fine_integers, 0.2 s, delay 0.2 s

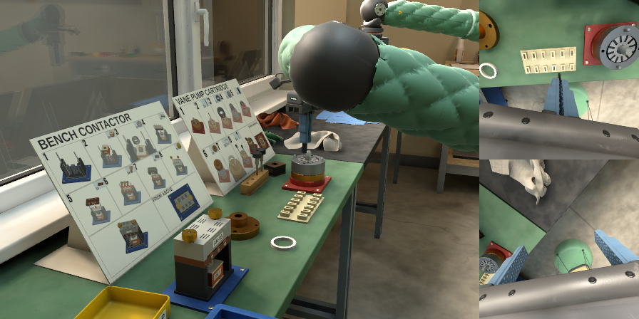R 756 -247 280, 0 0 -100, -32 -95 0, 110. L 666 271 179, 0 0 -100, 1 -100 0, 3. Camera 51 1209 474, 63 -71 -30, -75 -66 -1
75645,-24700,28045,-30952,5156,60,11000,66556,27100,17937,-31388,-170,0,277

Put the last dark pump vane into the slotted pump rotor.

75627,-24793,28038,-30944,5143,62,11000,72208,18518,19800,-31082,4420,11,0
